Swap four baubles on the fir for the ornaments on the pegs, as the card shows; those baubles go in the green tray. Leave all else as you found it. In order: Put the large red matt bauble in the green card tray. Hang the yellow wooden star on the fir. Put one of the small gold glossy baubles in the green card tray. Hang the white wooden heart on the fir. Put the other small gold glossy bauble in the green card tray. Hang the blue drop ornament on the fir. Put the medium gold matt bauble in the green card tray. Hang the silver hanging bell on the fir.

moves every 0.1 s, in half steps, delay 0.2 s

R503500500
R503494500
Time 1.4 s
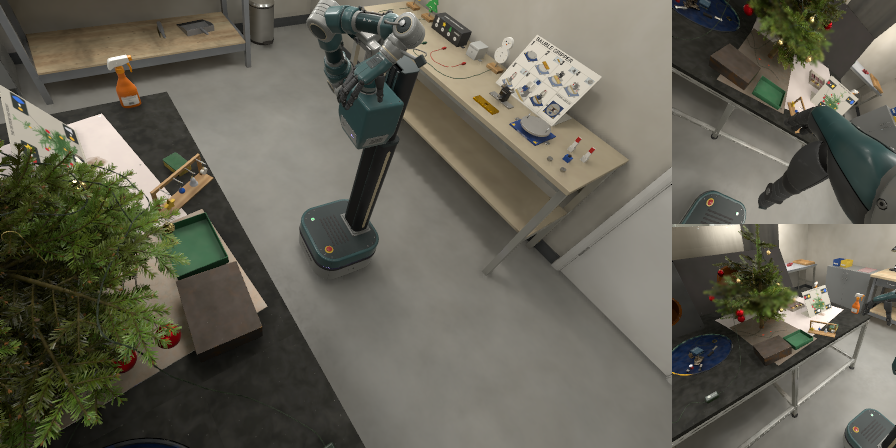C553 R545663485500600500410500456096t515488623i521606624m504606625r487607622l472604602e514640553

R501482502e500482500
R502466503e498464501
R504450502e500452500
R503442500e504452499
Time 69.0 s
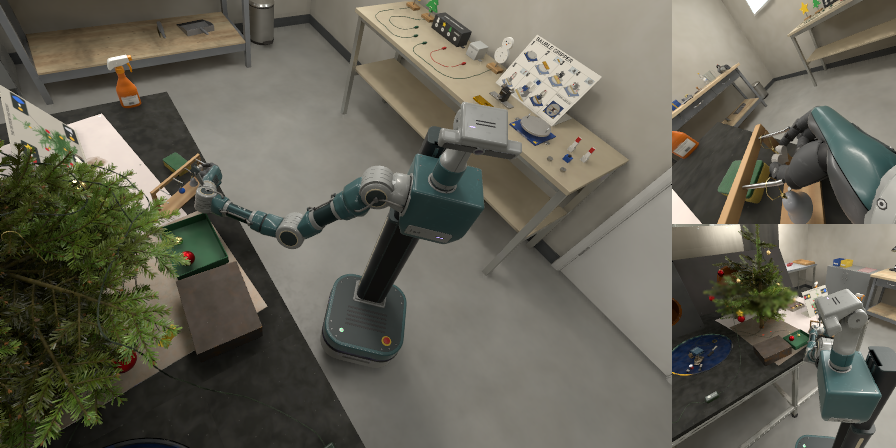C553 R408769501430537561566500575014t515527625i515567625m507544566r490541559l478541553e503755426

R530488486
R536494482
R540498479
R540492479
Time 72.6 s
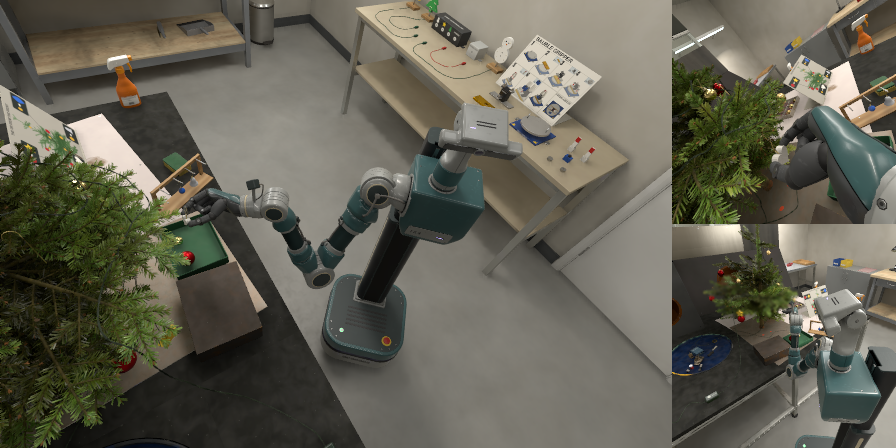C553 R435700392424526440438500578013t515527624i515567625m507544565r490542558l478541552e525763396

hold
R502500503
hold
hold
hold
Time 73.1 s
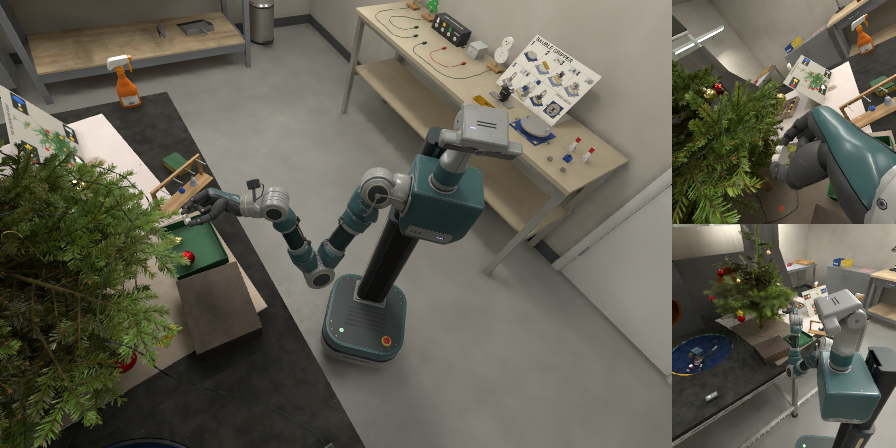C553 R435700392424526440438500578013t515527624i515567625m507544565r490542558l478541552e525763396

R495496497
R487496493
R481498489
R480500490502500499500
R480498490
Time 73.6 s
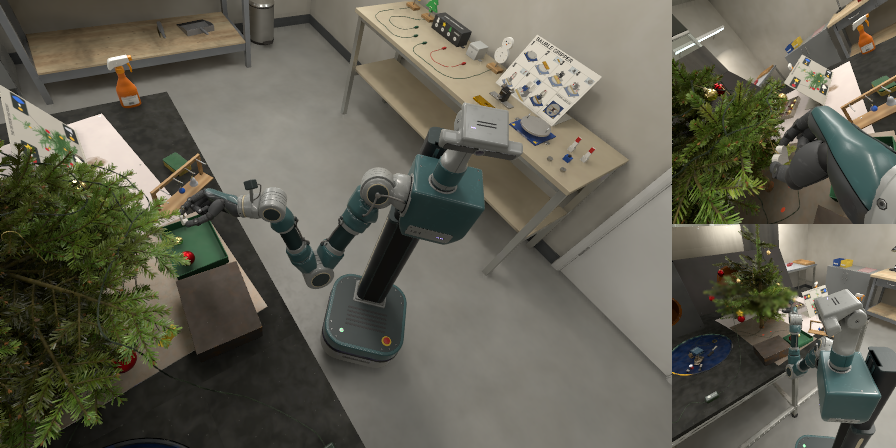C553 R433700391424526440438500578013t515527624i515567625m507544565r490542558l478541552e524762395

R483498491
R483500491
R483500491
R483500491
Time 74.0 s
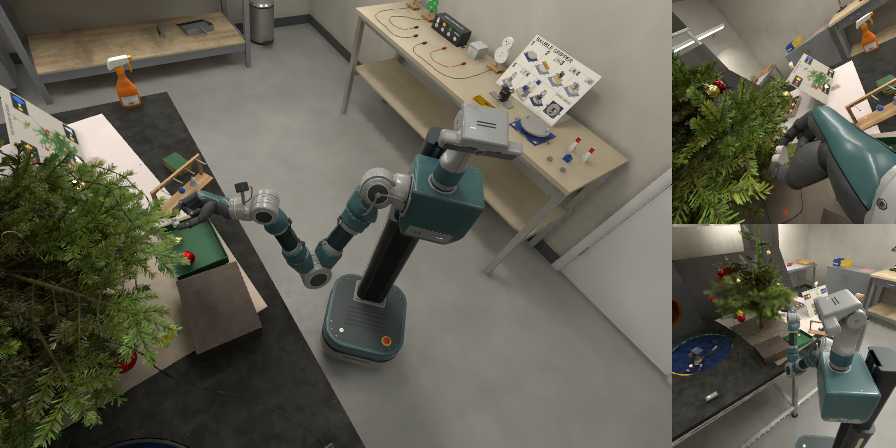C553 R428700389425527440438500578013t515527624i515567625m507544565r490542558l478541552e522761394

R485500494
R492500496
hold
hold
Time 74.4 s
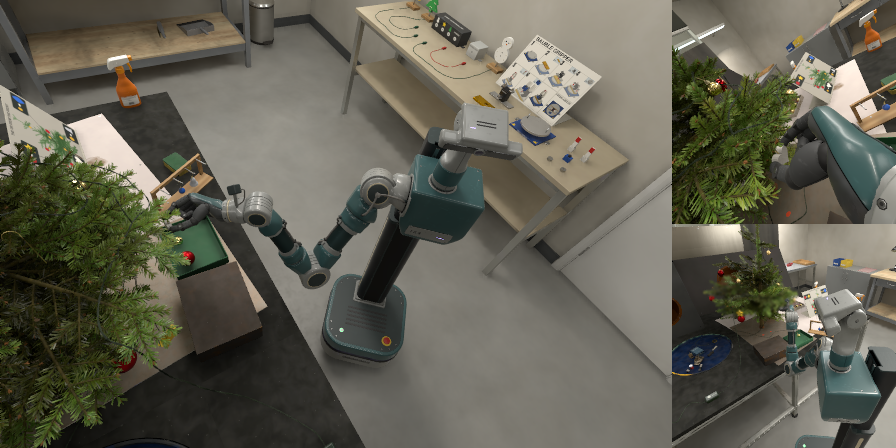C553 R424700387425527440438500578013t515527624i515567625m507544565r490542558l478541552e521760394

hold
R502506503e503506510
R502514503t501506499i500495499e508510514
Rt500502500i500498500
R504504502t500499500i500501500
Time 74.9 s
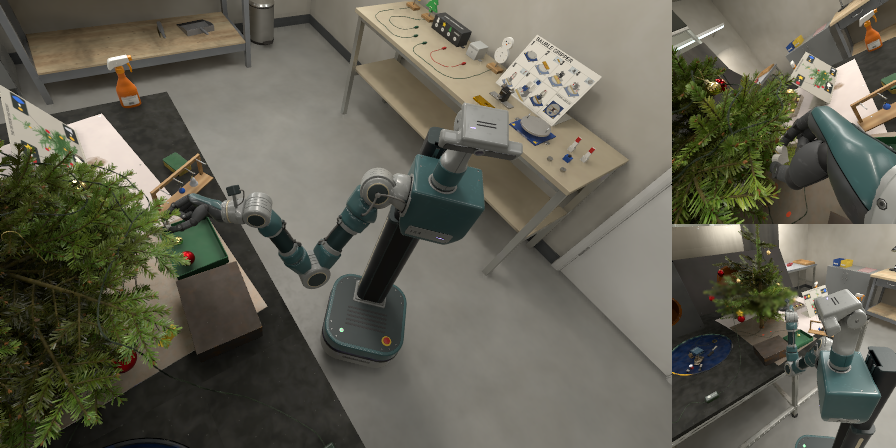C553 R424701387424526440438500578013t515527624i515567625m507544565r490542558l478541552e521760394

Rt500499500
Rt500498500i500502500
Rt500498500i500502500
Rt500494500i500506500m500500501r500499501l500500501
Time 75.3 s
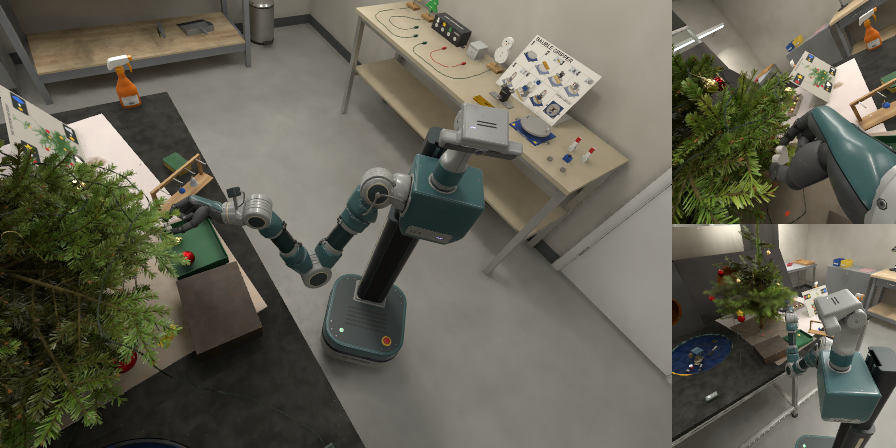C553 R424702387424526440438500578015t515526624i515568625m507544565r490542558l478541552e522761395

Rt500490500i500510500m500499505r500500502l500500503
Rt500491500m500500506r500500502
Rm500500506r501497504l500500503
Rm500500504r500497504
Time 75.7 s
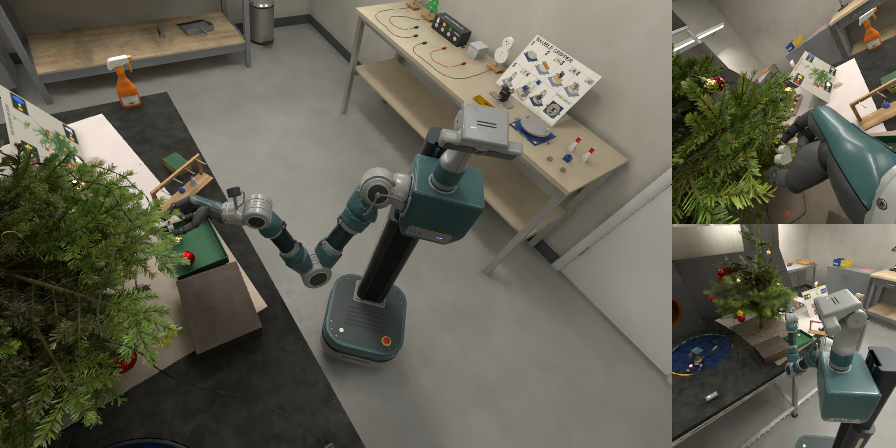C553 R424702387424527440438500578027t515518625i515577625m507543568r490542559l478541554e522761395

Rm500500503
R504498502r500501503l501499503
R513494510r500501503
R526490520t500501500l501499502
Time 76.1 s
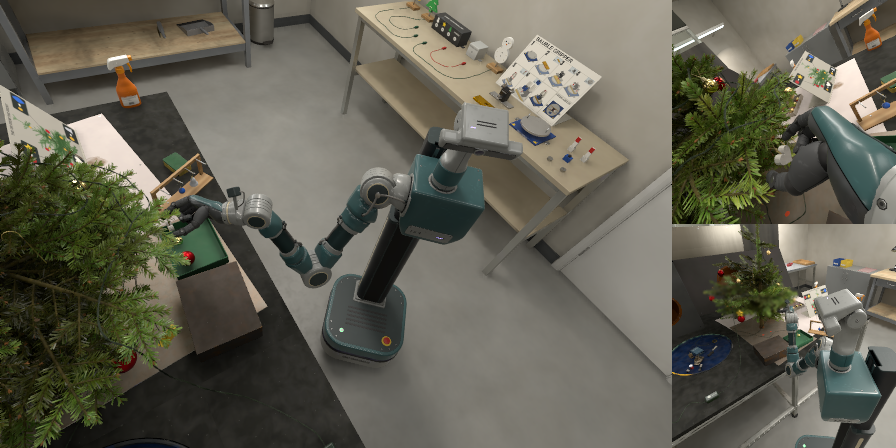C553 R424702387424527440438500578032t515514624i515579625m507543573r490539563l478541557e522761395

R545488531t500506500i500495500m500500499r500501500
R554484539t500502500i500498500m499500500r500501500
R543464548498496501500t500504500i500496500r500500499
R521442555498492501500t500499500i500501500m500500501r500500501e439474520
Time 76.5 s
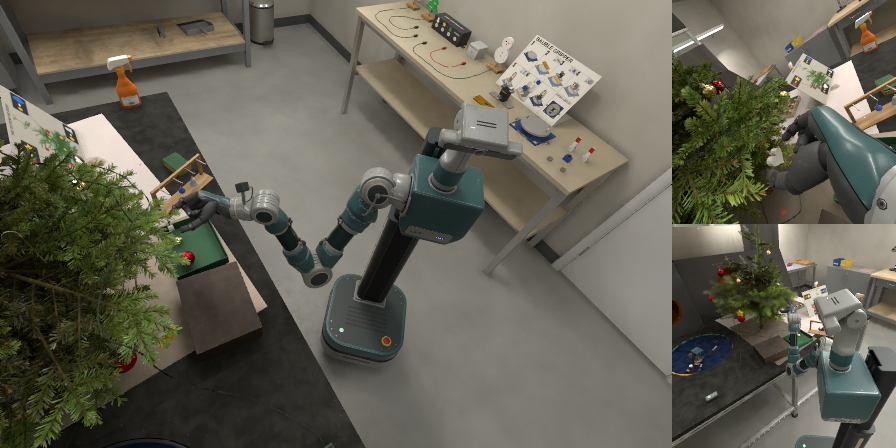C553 R430701391424526440438500578028t515517625i515577625m507543573r490540566l479539559e523762396

R493422562500490500500e406448526
R474412561500488500500e391428527
R465406558500486500500t500499500e394416527
R459408555500486500500e404412533
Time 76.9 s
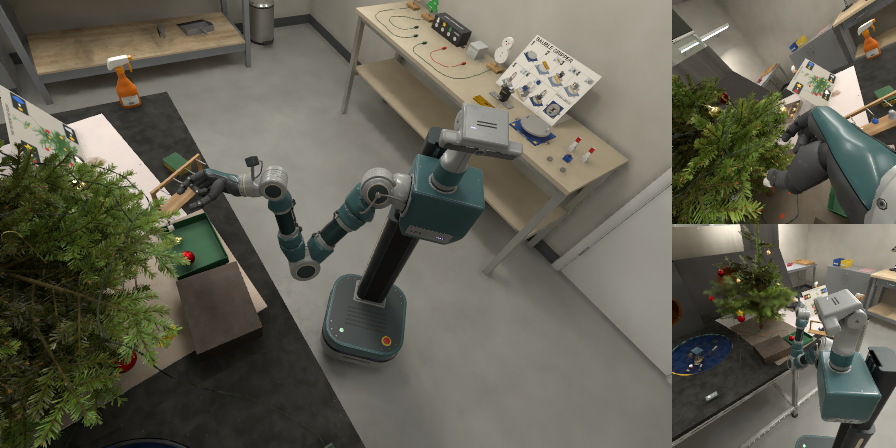C553 R433689402428526436434500575028t515517625i515577625m506543574r490540566l479539559e513757399

R448410544498488501500e418412534
R433420525498490501500
R419438495500492500500
R412458470501494502500
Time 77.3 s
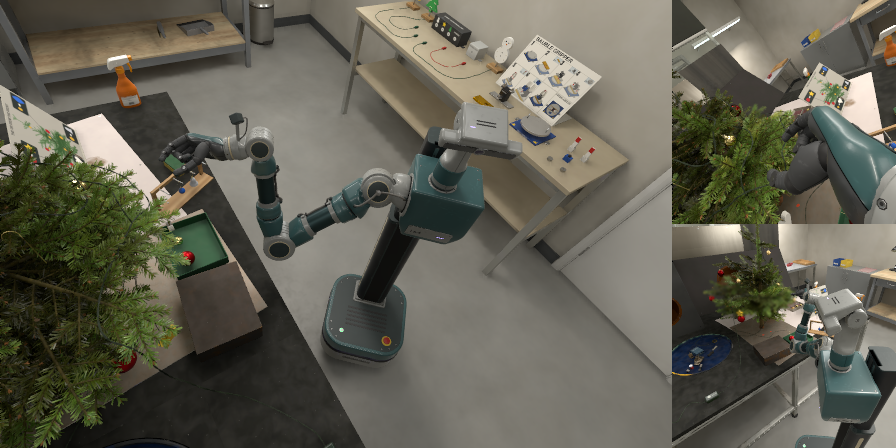C553 R424673411433526430428500569029t515517625i515577625m506543574r490540566l479539559e493739405

R420478454
R434492452
R453498460498502501500
R469500474
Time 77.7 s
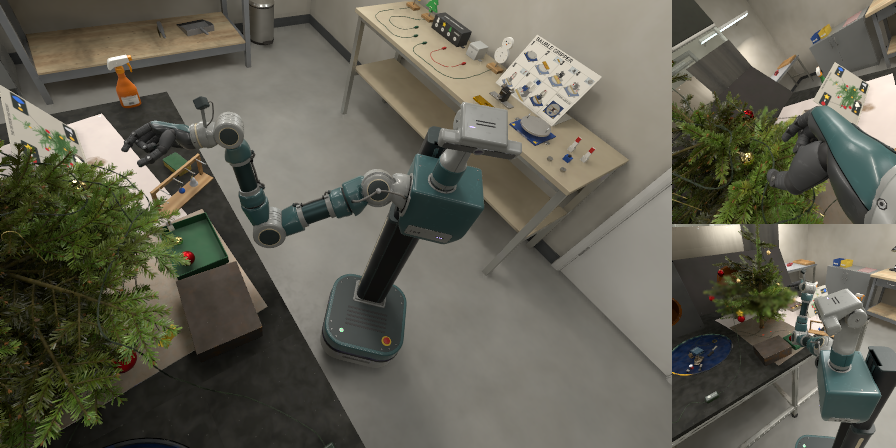C553 R405663406437526427424500565029t515517625i515577625m506543574r490540566l479539559e485728409

R484498487
hold
hold
hold
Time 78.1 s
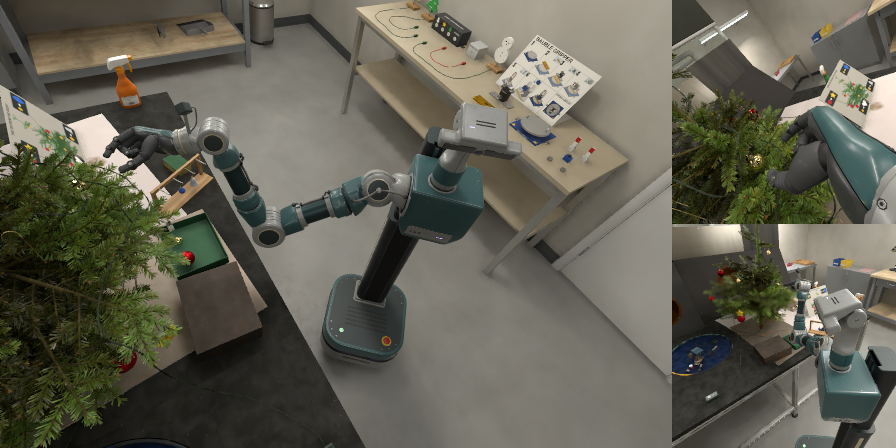C553 R399663401436526427425500566029t515517625i515577625m506543574r490540566l479539559e485726408

R495504491e499504506
R484508480
R470514468
R462516461
R462516459
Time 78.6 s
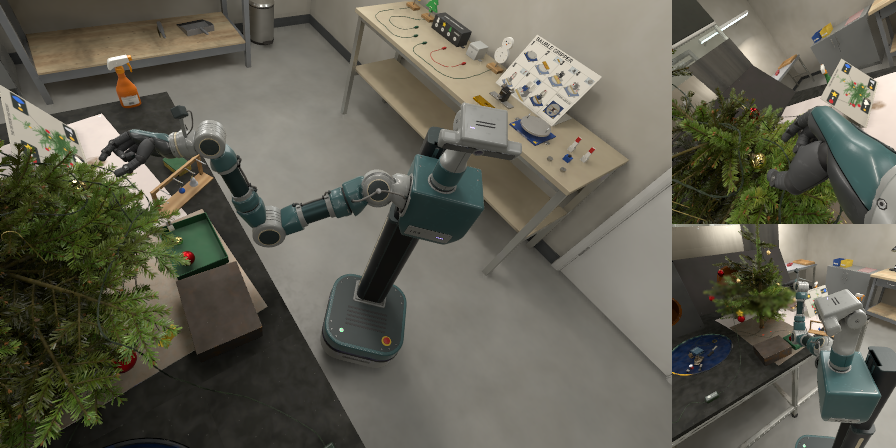C553 R397664398436526427425500566029t515517625i515577625m506543574r490540566l479539559e485727409

R466514460
R472510468
R479508476t500503500i500497500
R485506481t500505500i500495500
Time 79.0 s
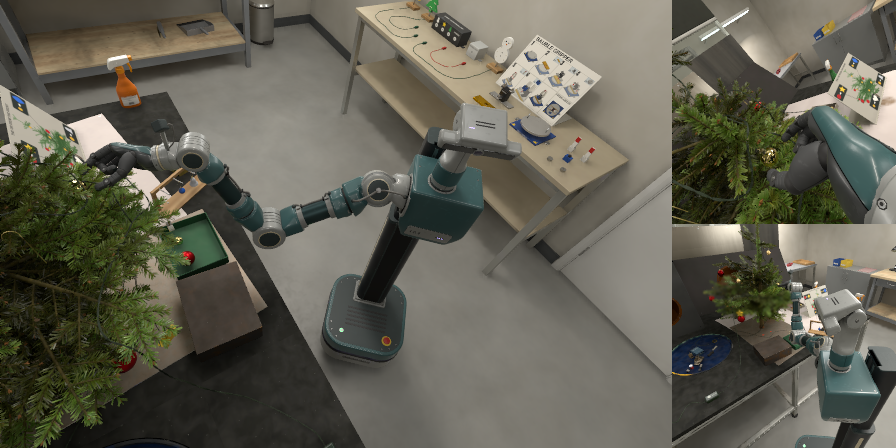C553 R388668389436526427425500566029t515517625i515577625m506543574r490540566l479539559e485726407

R488504484t500505500i500495500
R493502491t500505500i500495500
Rt500504500i500495500
R504498502t500505500i500495500
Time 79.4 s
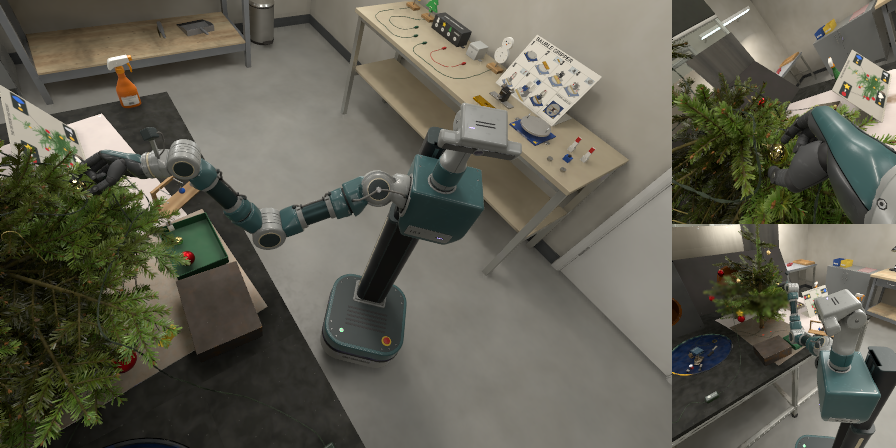C553 R384669385436526427425500566022t515521625i515572625m506543574r490540566l479539559e485725406

Rt500505500i500495500
Rt500505500i500495500
Rt500503499i500496499r500500499
Rt500507498i501492498m500500498r500500498l500500499
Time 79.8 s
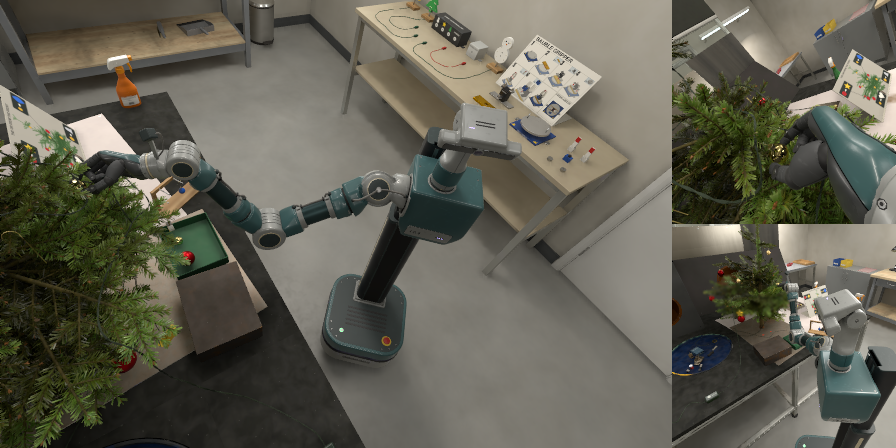C553 R384669385436526427425500566015t515526625i515568626m506543574r490540566l479539559e485725405

Rt501511497i502489497m500500497r500500497l501500497
Rt501512497m500500497r500500497
Rt501512497i502488497m500500497r500500497l501500497
R505496503i501488497m500500497r500500497
R509490508m500500497r500500497l500500498
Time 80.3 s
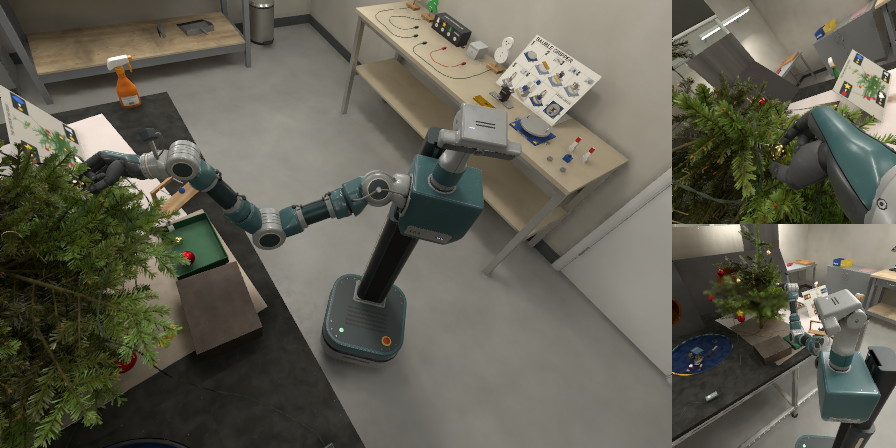C553 R384669385436526427425500566014t515526624i516567625m506544572r490540564l479539557e485725405

R516484513m500500497r500500497l500500498
R525486519
R534494524m500500497r500501497l500501498
R537500527
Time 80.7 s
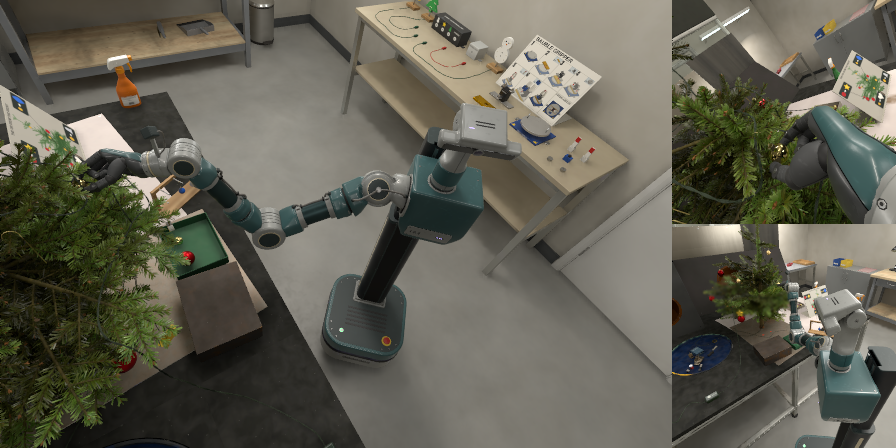C553 R385668385436526427425500566013t515527624i515567625m507544568r490540560l479539555e485724406

R539498530m500500497l500501498e506516511
R547496534m500501498r499501499l500501499
R557492544
R572486553
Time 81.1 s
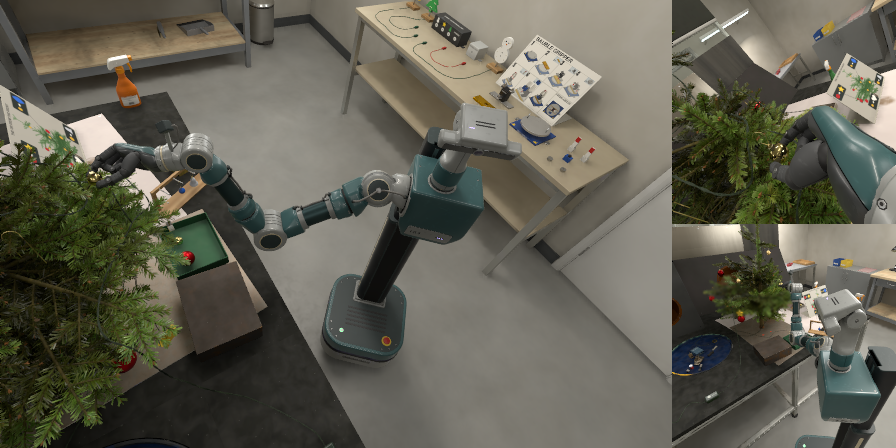C553 R391668390436525427425500566013t515527624i515567625m507544565r490541557l479540552e486727406

R582482562m500501499r500501499l500501499
R590486569502500499500
R588496573503502495500
R579520571507504489500e499508518
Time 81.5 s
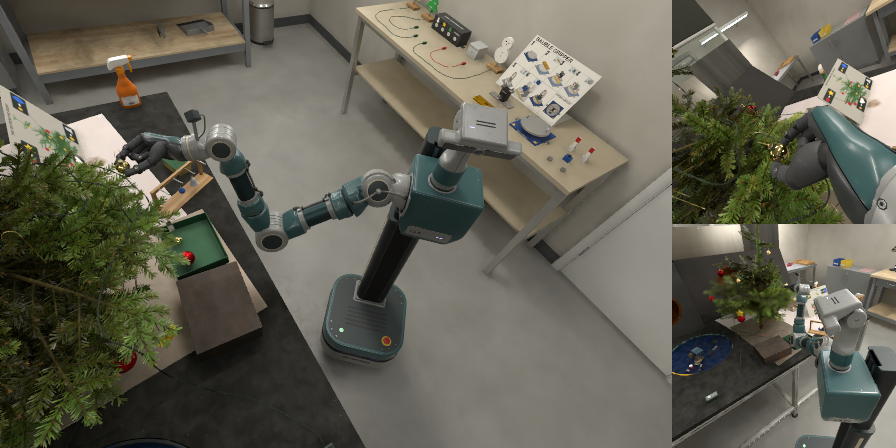C553 R406665401436525427425500566014t515527624i515567625m507545563r490542556l478542551e487730407

R563546567512508483500e505518522
R540572557516512475500e512528519
R520590548518514471500e520536515
R506602536519516470500e526544513
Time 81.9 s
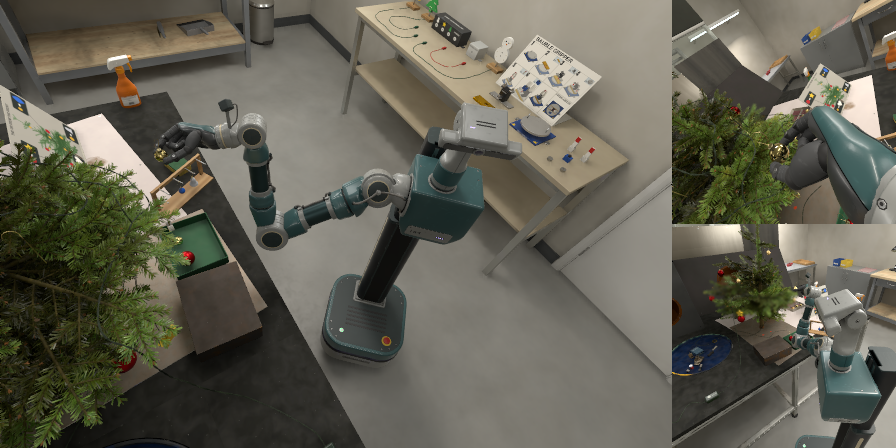C553 R421670415435532431427502569014t515527624i515567625m507545562r490542556l478542551e488733410

R496604531521516471500e528548513
R495604529521516471500e530546515
R494604531521516471500e532544518
R495604529518516471500e532542518
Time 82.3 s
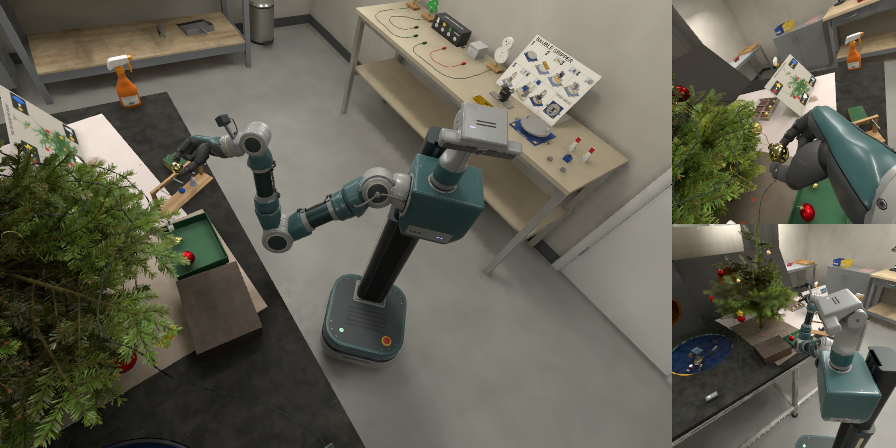C553 R423690424437553443436506577014t515527624i515567625m507545562r490542556l478542551e492741413

R493604526518516471500e532540518
R493606523519516470500e532536518
R492606522521516471500e532534518
R492608516521516471500e531530516
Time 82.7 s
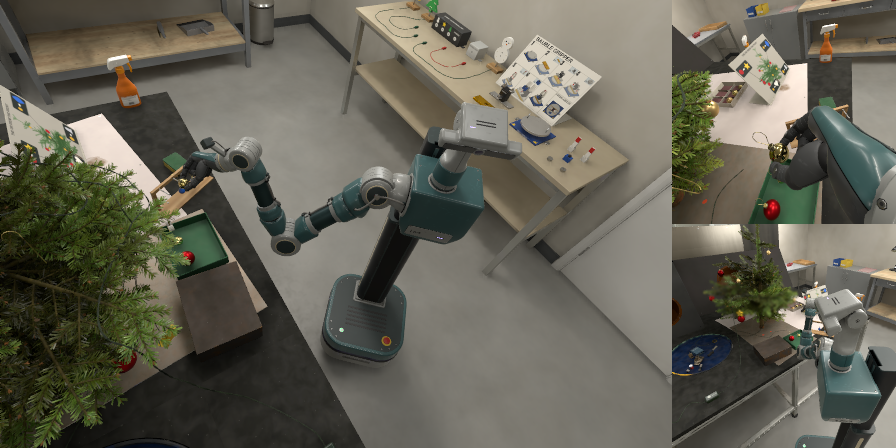C553 R422713430445572458446508584014t515527624i515567625m507545562r490542556l478542551e499750416

R491608515519518472500e527526515
R490608510519518472500e521520511
R489606509519516472500e515514509
R491596505516514475500e509508505
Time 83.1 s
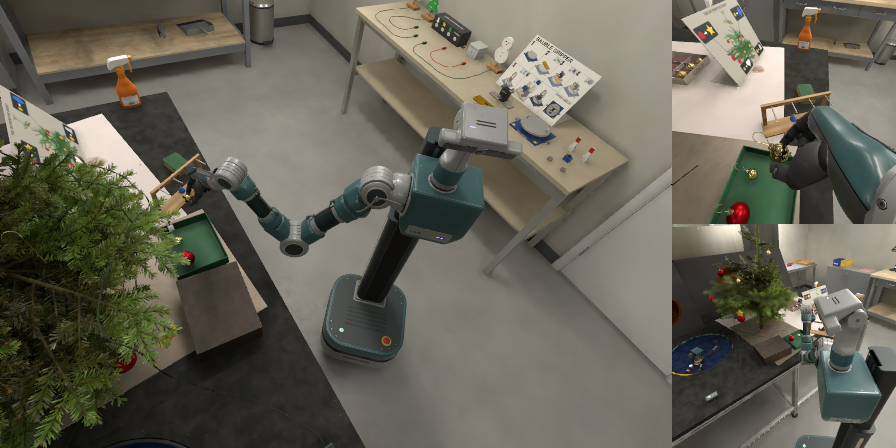C553 R420733434456585473456506590014t515527624i515567625m507545562r490542556l478542551e506756419

R492582503514512479500
R495560504510508484500
R497540502507506489500
R500518503503504495500
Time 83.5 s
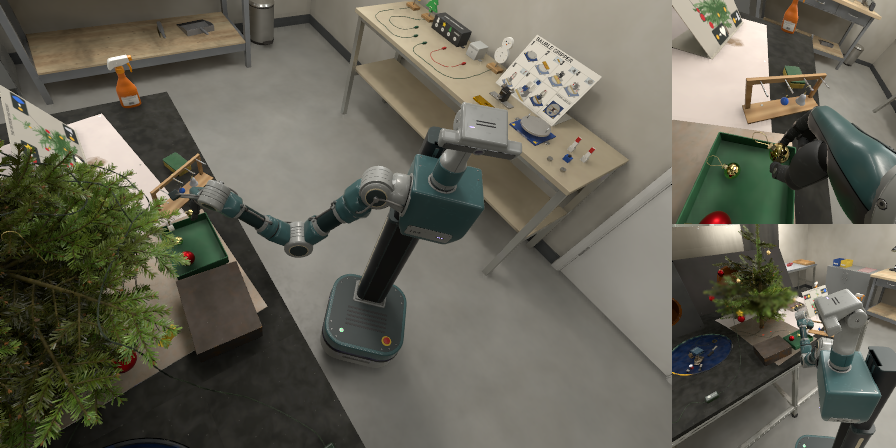C553 R418756436472595489469502595014t515527624i515567625m507545562r490542556l478542551e508759421

hold
R503498500
hold
hold
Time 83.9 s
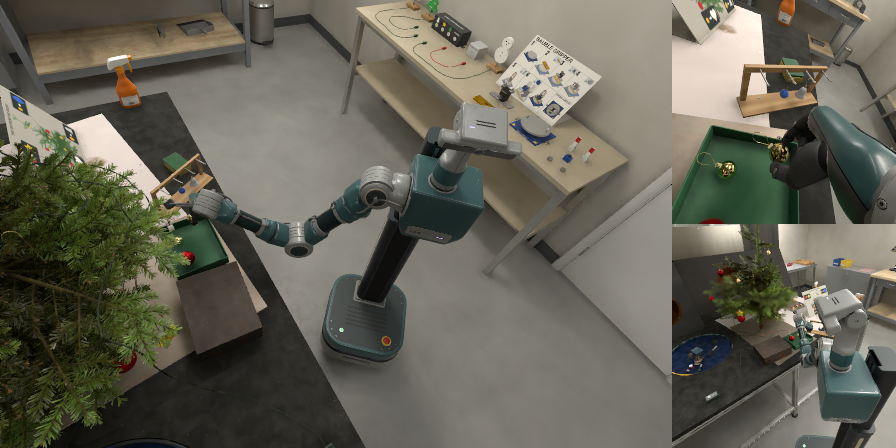C553 R418762437477597493471500596014t515527624i515567625m507545562r490542556l478542551e508759420

hold
hold
hold
R502498499
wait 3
R497510500498500504500
R491522495498500507500
